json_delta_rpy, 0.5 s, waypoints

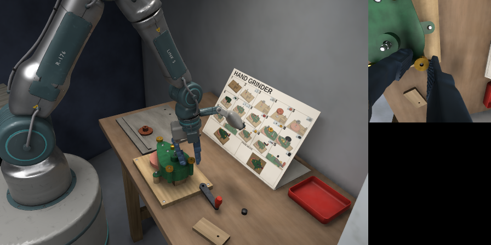R 436 -212 112, 10 -10 -99, 69 -71 14, 31. Base. Camera -213 -674 759, 66 52 -54, 62 -78 1

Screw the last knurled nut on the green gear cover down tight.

{"arm": {"position": {"x": 4.5, "y": 11.2, "z": 0.0}, "rotation": {"roll": -0.1, "pitch": 0.1, "yaw": 54.7}}, "base": {"forward": 0.1, "left": -0.2, "turn_left": 0.0}}
